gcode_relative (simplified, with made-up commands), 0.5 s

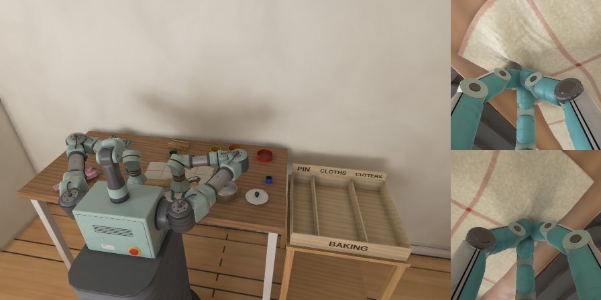R 335 -109 872, 0 0 -100, -100 3 0, 0, tips 0 0 145, 1 10 146, -9 4 140. L 344 117 871, 0 0 -100, 100 -3 0, 0, tips 0 0 146, 3 -9 146, -8 -5 140. Base. Camera -666 -520 1880, 82 15 -55, 17 -99 -2

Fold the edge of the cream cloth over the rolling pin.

T1 G91 G1 X3.5 Y-0.8 Z17.8 A0.0 B0.0 C0.0 S18.3
T1 M100 (thumb) 0.0 -1.9 -0.7
T2 G91 G1 X3.5 Y-0.3 Z18.5 A0.0 B0.0 C0.0 S19.2
